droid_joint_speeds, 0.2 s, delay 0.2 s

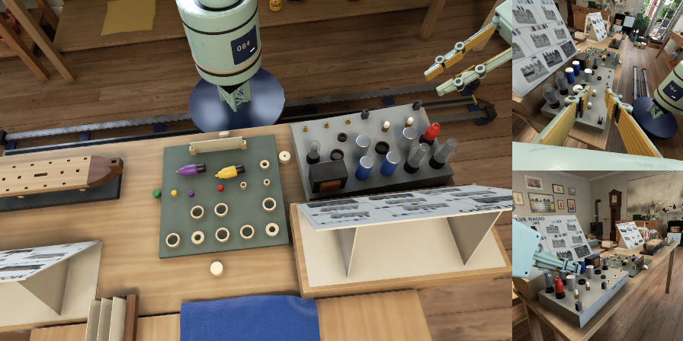R joints -21 55 72 -37 99 145, 813 80 206, -35 -77 -53, -91 41 0, 41. Torso joints 11. Base. Camera 976 -628 880, -39 27 -88, 68 73 -8

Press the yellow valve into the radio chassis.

[0.00, 0.01, -0.01, 0.00, 0.00, 0.00, 0.77, 0.000, -0.168, -0.211, 0.01]
